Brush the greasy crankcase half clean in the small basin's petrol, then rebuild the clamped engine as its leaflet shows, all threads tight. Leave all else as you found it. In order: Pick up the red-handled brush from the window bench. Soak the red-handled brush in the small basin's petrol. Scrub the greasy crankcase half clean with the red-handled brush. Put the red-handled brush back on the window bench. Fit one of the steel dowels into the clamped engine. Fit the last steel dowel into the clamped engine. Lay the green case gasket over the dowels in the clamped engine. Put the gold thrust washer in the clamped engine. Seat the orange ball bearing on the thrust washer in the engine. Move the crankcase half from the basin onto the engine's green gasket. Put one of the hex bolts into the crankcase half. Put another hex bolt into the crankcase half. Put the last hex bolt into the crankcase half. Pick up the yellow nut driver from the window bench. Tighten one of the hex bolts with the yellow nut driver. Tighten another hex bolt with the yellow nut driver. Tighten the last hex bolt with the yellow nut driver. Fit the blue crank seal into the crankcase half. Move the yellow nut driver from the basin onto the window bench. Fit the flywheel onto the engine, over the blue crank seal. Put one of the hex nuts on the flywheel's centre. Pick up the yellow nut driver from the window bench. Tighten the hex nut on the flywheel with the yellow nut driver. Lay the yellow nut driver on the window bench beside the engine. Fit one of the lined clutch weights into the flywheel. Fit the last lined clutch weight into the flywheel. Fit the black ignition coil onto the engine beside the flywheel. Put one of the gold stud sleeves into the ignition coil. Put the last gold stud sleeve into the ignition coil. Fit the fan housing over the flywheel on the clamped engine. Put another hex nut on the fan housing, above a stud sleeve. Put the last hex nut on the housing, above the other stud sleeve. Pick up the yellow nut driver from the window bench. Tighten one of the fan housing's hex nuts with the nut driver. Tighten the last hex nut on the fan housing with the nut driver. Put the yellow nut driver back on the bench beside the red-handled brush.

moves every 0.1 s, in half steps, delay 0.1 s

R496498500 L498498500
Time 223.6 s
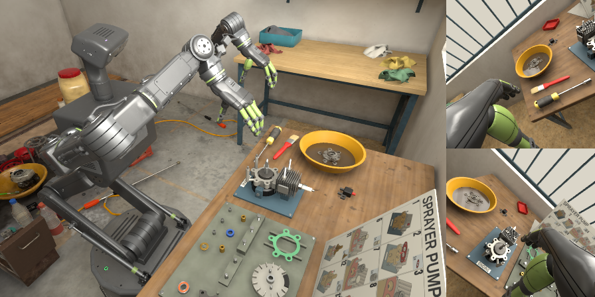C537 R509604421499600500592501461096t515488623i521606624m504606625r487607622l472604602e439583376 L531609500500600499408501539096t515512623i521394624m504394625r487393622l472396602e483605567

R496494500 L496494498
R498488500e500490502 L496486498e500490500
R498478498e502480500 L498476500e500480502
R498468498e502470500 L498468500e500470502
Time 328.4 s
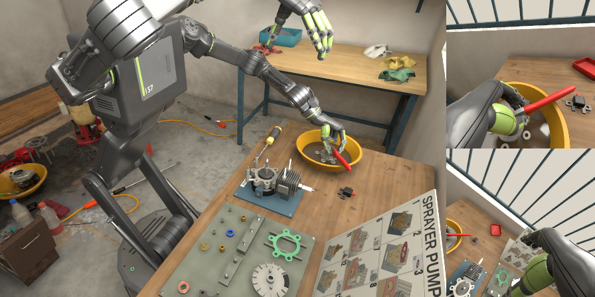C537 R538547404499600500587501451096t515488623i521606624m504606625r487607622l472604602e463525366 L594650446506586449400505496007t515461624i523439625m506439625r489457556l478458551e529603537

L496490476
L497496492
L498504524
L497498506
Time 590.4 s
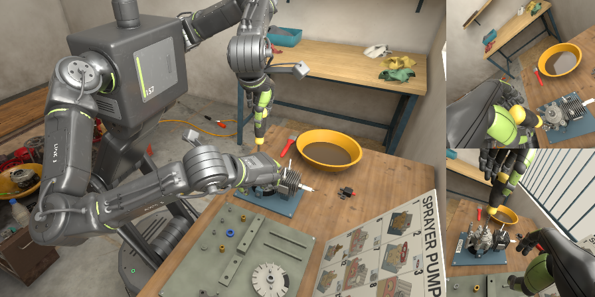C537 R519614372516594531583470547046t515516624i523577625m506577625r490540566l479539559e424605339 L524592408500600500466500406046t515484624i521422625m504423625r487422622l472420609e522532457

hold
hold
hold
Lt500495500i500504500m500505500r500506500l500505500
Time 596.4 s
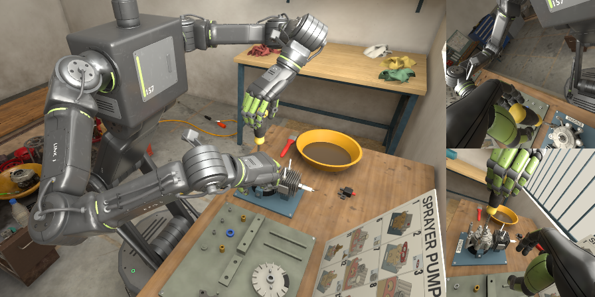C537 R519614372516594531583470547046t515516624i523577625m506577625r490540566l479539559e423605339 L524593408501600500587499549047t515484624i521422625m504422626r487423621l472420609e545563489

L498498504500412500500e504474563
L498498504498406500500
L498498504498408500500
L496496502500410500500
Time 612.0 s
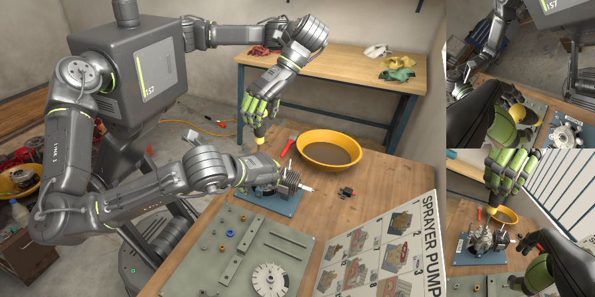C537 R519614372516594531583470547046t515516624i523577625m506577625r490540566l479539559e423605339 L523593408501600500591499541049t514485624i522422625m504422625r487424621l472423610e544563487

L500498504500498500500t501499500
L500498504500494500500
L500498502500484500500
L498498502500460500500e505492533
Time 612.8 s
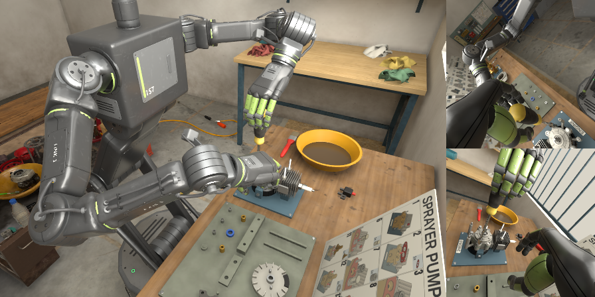C537 R519613372516594531583470547046t515516624i523577625m506577625r490540566l479539559e423605339 L524592408501600501562499578046t515484624i521422625m504423625r487422621l472421609e546559498

L498498502500410500500
L498498500500412500500
L498498500500412500500
L498498502500408500500
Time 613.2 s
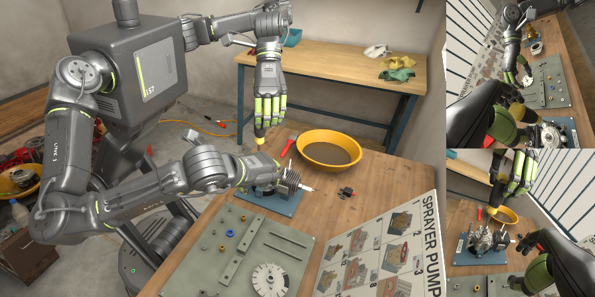C537 R519614372516594531583470547046t515516624i523577625m506577625r490540566l479539559e423605339 L524593408501600501497499600046t515484624i521422625m504423625r487422621l472421609e545551505

L498498502500404500500
L500498502500402498500
L500498500500400498500e476456419
L500498500500400498500
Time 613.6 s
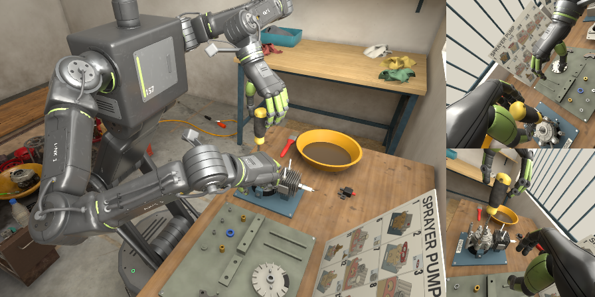C537 R519614372516594531583470547046t515516624i523577625m506577625r490540566l479539559e424605339 L523593408500600500432500574046t515484624i521422625m504423625r487422621l472421609e542541496

L500498502502402498500
L500498502502402500500e458470415
L500498504502402500500e443450424
L498498504502402500500e435446429
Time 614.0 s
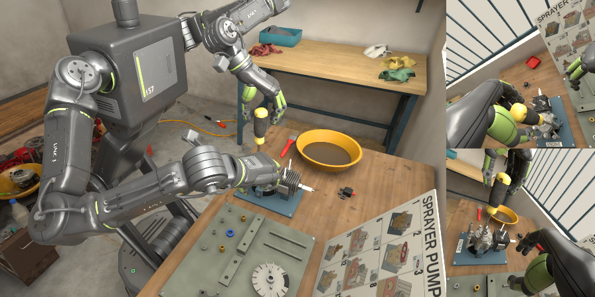C537 R519614372516594531583470547046t515516624i523577625m506577625r490540566l479539559e424605339 L524593408500600500400500507046t515484624i521422625m504423625r487422621l472421609e534534477

L498496504500402498500
L500496502500402498500e480526442
L502500504500402500500
L502500504500414500500e486524462
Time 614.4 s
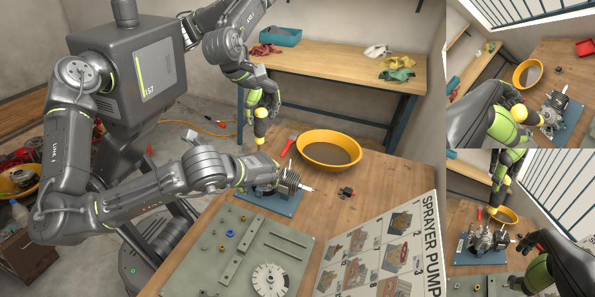C537 R519614372516594531583470547046t515516624i523577625m506577625r490540566l479539559e424605339 L524592408500600500422500437046t515484624i521422625m504423625r487422621l472421609e525530463

L500498504500430500500e481504474
L498496504500456500500
L498496504500482500500
hold
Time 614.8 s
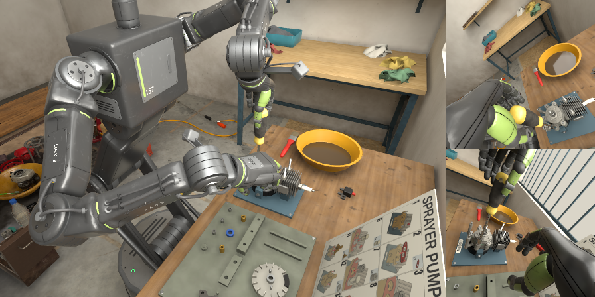C537 R520614372516594531583470547046t515516624i523577625m506577625r490540566l479539559e424605339 L524592408500600500465500406046t515484624i521422625m504423625r487422621l472421609e522532458

hold
hold
hold
Lt500495500i500505500m500505500r500505500l500505500
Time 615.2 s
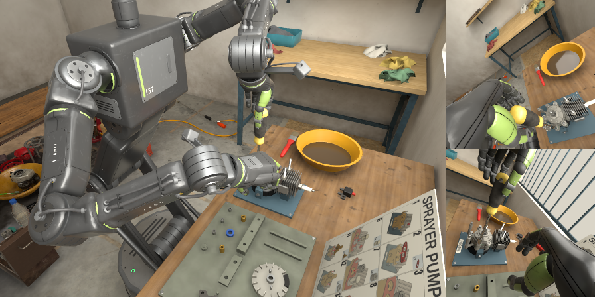C537 R519614372516594531583470547046t515516624i523577625m506577625r490540566l479539559e424605339 L524593408500600500467500406046t515484624i521422625m504423625r487422621l472421609e522533457

hold
Lt500495500i500505500m500505500r500505500l500505500
Lt500496500i500505500m500505500r500505500l500505500
Lt500496500i500505500m500505500r500505500l500505500
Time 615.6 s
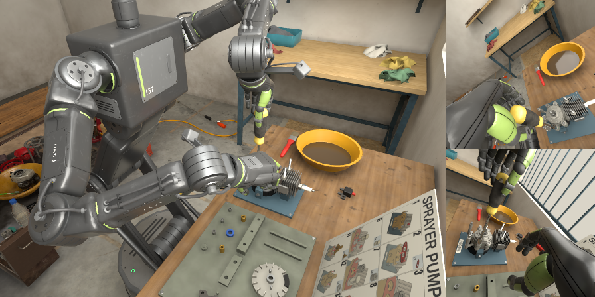C537 R519614372516594531583470547046t515516624i523577625m506577625r490540566l479539559e424605339 L524593408500600500466500406037t515479624i521427625m504428625r487427621l472426609e522533457

Lt500496500i500505500m500505500r500505500l500505500
Lt500496500i500505500m500505500r500505500l500505500
Lt500501500i500505500m500500499r500505500l500505500
Lt500497500i500501500m500501500r500505500l500504500
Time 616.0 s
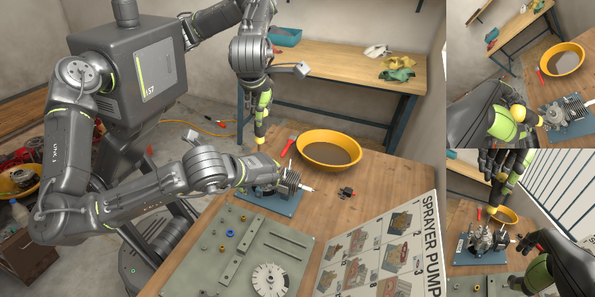C537 R519614372516594531583470547046t515516624i523577625m506577625r490540566l479539559e424605339 L524592408500600500466500406029t515477625i521433625m504433626r487434621l472432609e522533457

Lt502479494i499507497m500505498
Lt503464487i499515495m500509497
Lt503469489
L498498504498508500500i499518494m501511496r500501500l501501500
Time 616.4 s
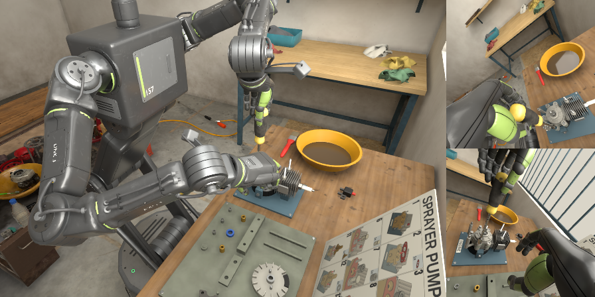C537 R519614372516594531583470547046t515516624i523577625m506577625r490540566l479539559e424605339 L524593408500600500466500406025t516473624i521433625m504432625r487438621l472436609e522533457

L498498502498534500500m501512496
L500500502500560500500t502471489i499519494e514504516
L498500504500578500500t502468487i500520493m501513495
L498498504500586500500t502466485i500522492e508470537
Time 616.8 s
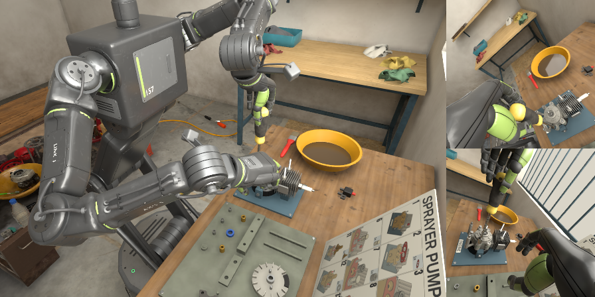C537 R519614372516594531583470547046t515516624i523577625m506577625r490540566l479539559e424605339 L524593408500600500444500417025t516473624i520433625m504433625r487439621l473437609e523532460

L500500504500588500500t502462483i499524491m501514495e503458545
L498500504500588500500t502461482
L497500506500590502500t502462482
L499500506500590502500i501525490
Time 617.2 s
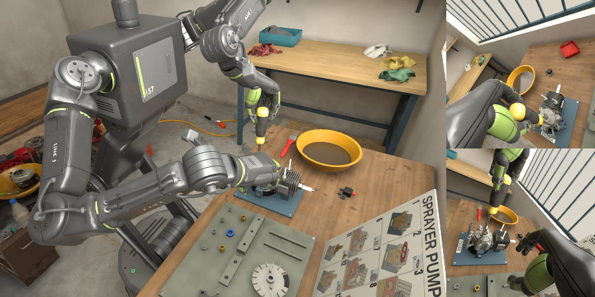C537 R519614372516594531583470547046t515516624i523577625m506577625r490540566l479539559e424605339 L524593408501600501405501469024t517472624i519433625m503433625r487439621l473437609e526526469

L499500506500588502500
L499500506500584502500
L499500506500572502500
L499500506498556502500
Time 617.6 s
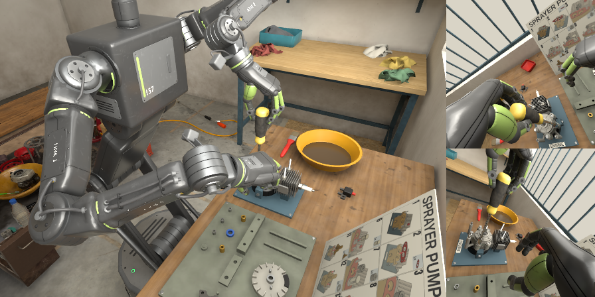C537 R520614372516594531583470547046t515516624i523577625m506577625r490540566l479539559e424605339 L524592408501600501407500536023t518472624i523434625m504433625r487439621l473437609e534528485

L500500504498530500500
L500500504500508500500t499462482i497524491
hold
hold
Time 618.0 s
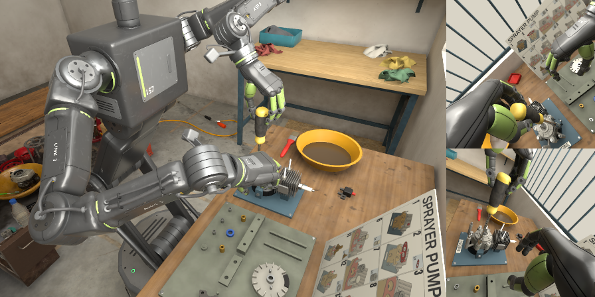C537 R519614372516594531583470547046t515516624i523577625m506577625r490540566l479539559e423605339 L524592409501600500419501558023t519472624i523434625m504434625r487439621l473437609e537531492

L500500504500514502500
L500500504500528502500t498462482
L500500504500530502500
L500500502500526500500e506508521
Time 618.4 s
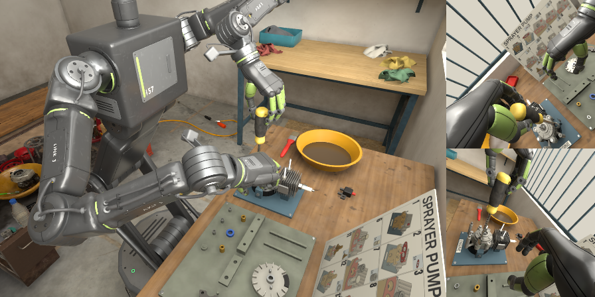C537 R519614372516594531583470547046t515516624i523577625m506577625r490540566l479539559e424605339 L524592409501600500425501566023t519472624i522433625m504434625r487439621l473437609e538533495

L500500502500516500500
Lt496462482m501513494
hold
hold
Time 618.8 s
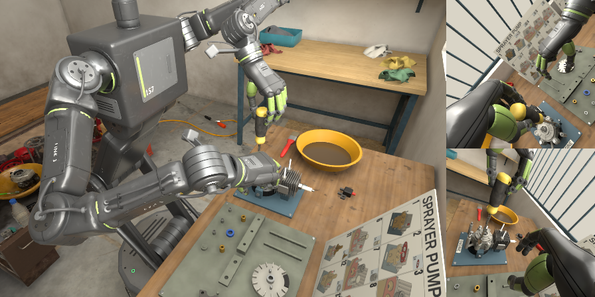C537 R519614372516594531583470547046t515516624i523577625m506577625r490540566l479539559e424605339 L524592409501600500433501574023t519472624i522433625m504434625r487439621l473437609e539534498

hold
hold
hold
L498500504500516500500
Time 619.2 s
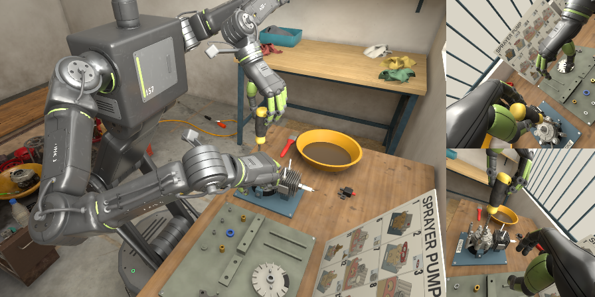C537 R519614372516594531583470547046t515516624i523577625m506577625r490540566l479539559e424605339 L524592409501600500433501574023t517472624i522433625m504434625r487439621l473437609e539534498

L498500502500530502500t496463483
L500500502502532502500
L500500504502528500500
L500500504500516500500
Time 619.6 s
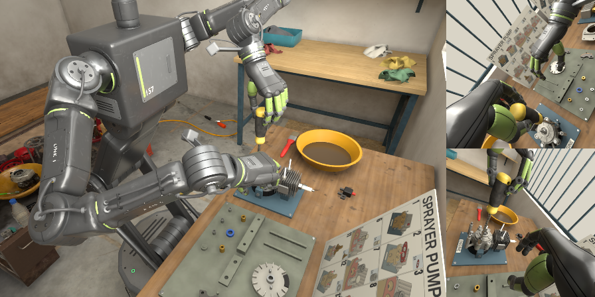C537 R519614372516594531583470547046t515516624i523577625m506577625r490540566l479539559e424605339 L524592408501600500446500584023t517472624i522433625m504434625r487439621l473437609e540536501

hold
hold
L500500504500516500500
L500500502500530500500
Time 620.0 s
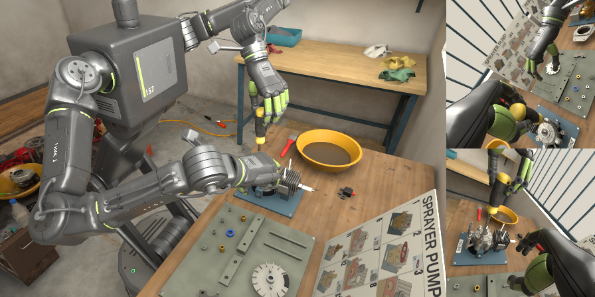C537 R519614372516594531583470547046t515516624i523577625m506577625r490540566l479539559e424605339 L524592408501600500452500588023t517472624i522433625m503434625r487439621l473437609e541538502

L500500502500532502500
L500500504500528502500t494463483
L500500504500518500500
Le498496500
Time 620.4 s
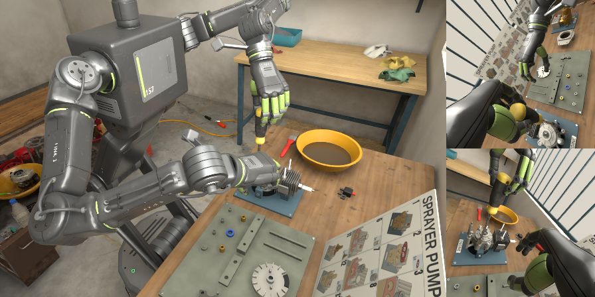C537 R519614372516594531583470547046t515516624i523577625m506577625r490540566l479539559e424605339 L524592408500600500470501596023t517472624i522433625m503434625r487439621l473437609e542541505

hold
hold
L500498502502516500500
L500498502500530500500
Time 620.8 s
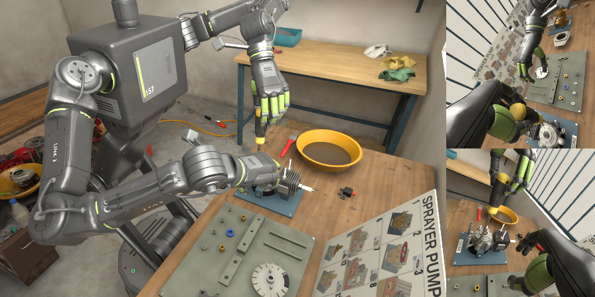C537 R519614372516594531583470547046t515516624i523577625m506577625r490540566l479539559e424605339 L524592408501600500473501596023t517472624i521433625m503434625r487439621l473437609e542540506

L500500502500532500500
L500498504500528500500
L498498504500518500500t493463482
hold
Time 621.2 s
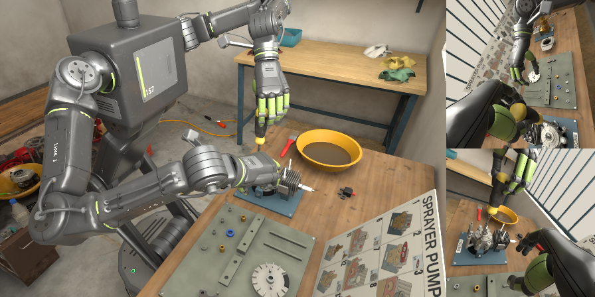C537 R519614372516594531583470547046t515516624i523577625m506577625r490540566l479539559e424605339 L524592408501600500493500600022t517471624i521433625m503435624r487439621l473437609e543544507

hold
L498498502500510500500
L500498502500520500500
L500498502500522500500t492464483i499525490m502513495
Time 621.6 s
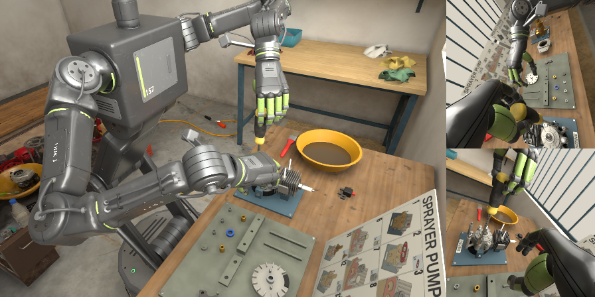C537 R519614372516594531583470547046t515516624i523577625m506577625r490540566l479539559e424605339 L524592408501600500497500600022t517471624i521433625m503435624r487439621l473437609e543545507

L500498504500518500500
L498498504500512500500
hold
hold
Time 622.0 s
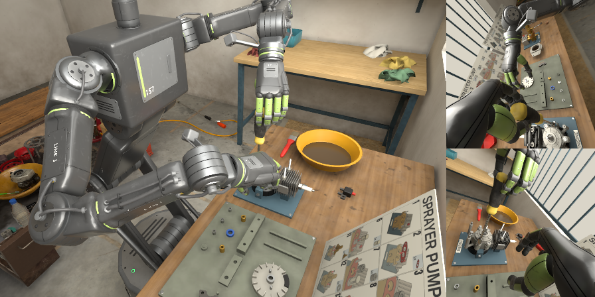C537 R520614372516594531583470547046t515516624i523577625m506577625r490540566l479539559e424605339 L525592408501600499509501600022t516471624i523434625m505435625r487439621l473437609e544547507

L498498502502510500500
L498498502502520500500
L498498502500522500500
L498498504500518500500
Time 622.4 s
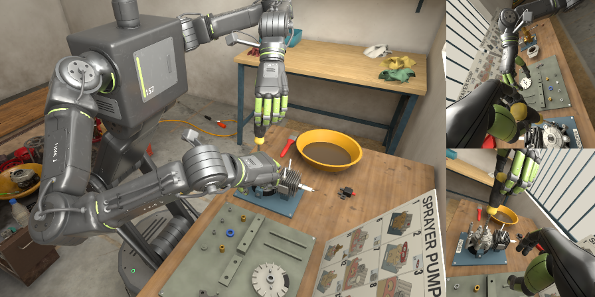C537 R519614372516594531583470547046t515516624i523577625m506577625r490540566l479539559e424605339 L524592408501600500515500599022t516471624i523434625m505435625r487439621l473437609e544548506

L500498504500512500500
Lm500512495
hold
hold
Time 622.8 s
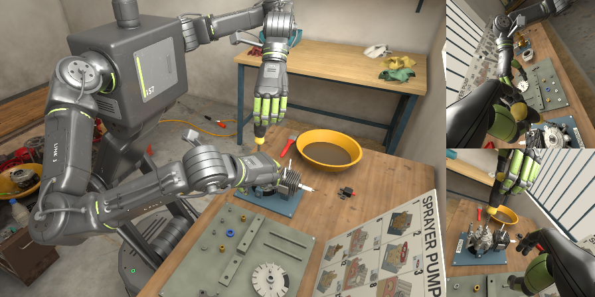C537 R519614372516594531583470547046t515516624i523577625m506577625r490540566l479539559e424605339 L525592408501600500522500598022t516471624i523434625m505435625r487439621l473437609e544550506

L498498504500512500500
L498498502500520500500
L498498502500522500500e501506488
L498498502500520500500
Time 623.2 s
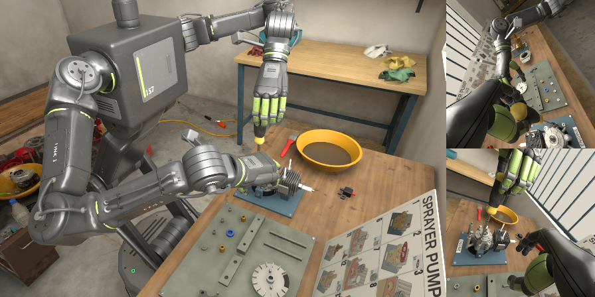C537 R519614372516594531583470547046t515516624i523577625m506577625r490540566l479539559e423605339 L524593408500600500528500596022t516471624i523434625m504436624r487439621l473437609e545551505

hold
hold
hold
L498498504500514500500
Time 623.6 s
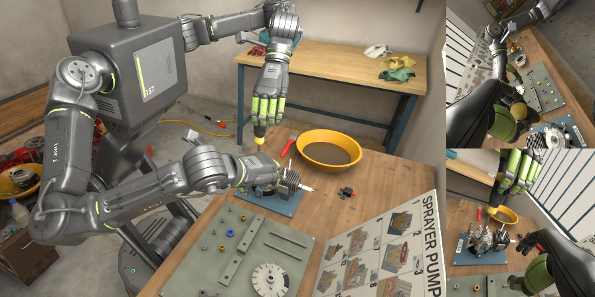C537 R519614372516594531583470547046t515516624i523577625m506577625r490540566l479539559e424605339 L524593408500600499535500594022t516471624i523434625m504436624r487439621l473437609e545551505

L498498504500522500500
L498498502500522500500
L498498502500518500500
L498498504500512500500
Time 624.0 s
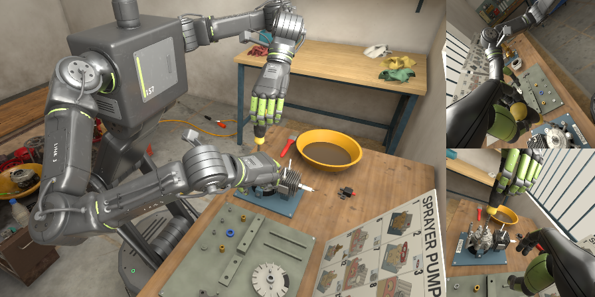C537 R519614372516594531583470547046t515516624i523577625m506577625r490540566l479539559e424605339 L524593408500600499545500590021t517471624i523434625m503436624r487439621l473437609e545553503

hold
hold
L500498502502514498500
L500498502502522498500
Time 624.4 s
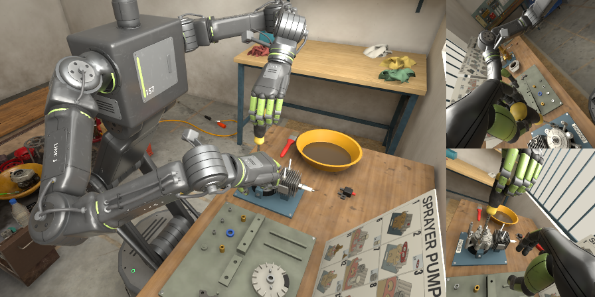C537 R519614372516594531583470547046t515516624i523577625m506577625r490540566l479539559e424605339 L524593408500600499548501588021t517471624i523434625m503436624r487439621l473437609e545554503

L498498502500522500500
L498498504500520500500
L498498504500514500500
Li497526490
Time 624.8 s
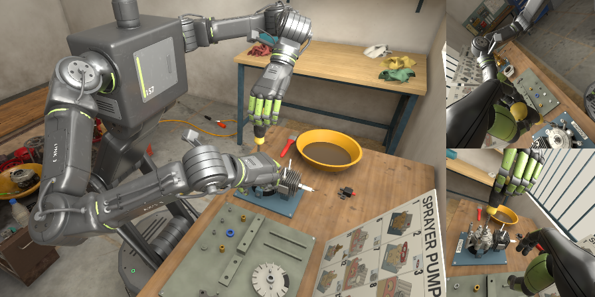C537 R519614372516594531583470547046t515516624i523577625m506577625r490540566l479539559e423605339 L524593408501600500559500581021t518471624i523434625m503436624r487439621l473437609e545556500

hold
hold
L498498502500512500500
L498498502500520500500
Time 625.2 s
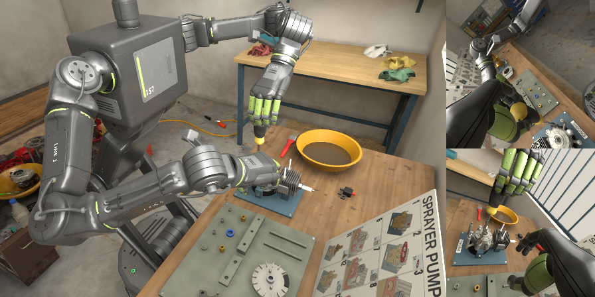C537 R519614372516594531583470547046t515516624i523577625m506577625r490540566l479539559e423605339 L524593408501600500560500580021t518471624i521433625m503436624r487439621l473437609e545556500

L498498504500522500500
L498498504500520500500
hold
hold
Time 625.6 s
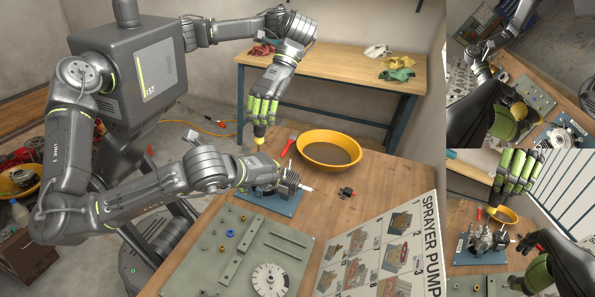C537 R519614372516594531583470547046t515516624i523577625m506577625r490540566l479539559e423605339 L524593408501600499569500572021t519470624i521433626m503437624r487439621l473437609e545558497

hold
L498498504502514500500i499528489e498494484
L498498502502522500500
L498498502500522500500
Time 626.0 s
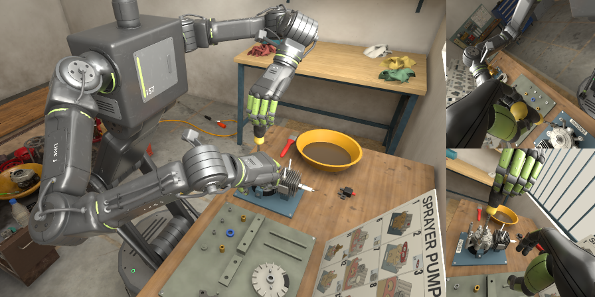C537 R519614372516594531583470547046t515516624i523577625m506577625r490540566l479539559e423605339 L524593408501600499571500571021t519470624i521433626m503437624r487439621l473437609e545557496

L498498504500520500500
L498498504500514500500
hold
hold
